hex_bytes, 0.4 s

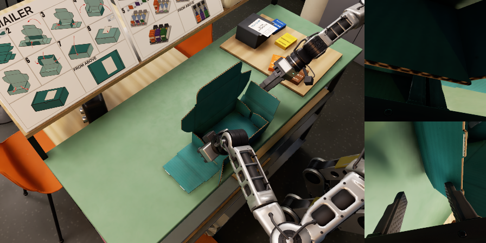R 291 833 751, -68 70 -22, -53 -68 -50, 57. L 68 906 541, -36 85 38, -72 0 -69, 2. Base. Camera 925, 0 81 59, 100 0 0

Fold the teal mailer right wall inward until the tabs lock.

8A2A0593D83F7887E579F800800800800800800FF0800800800
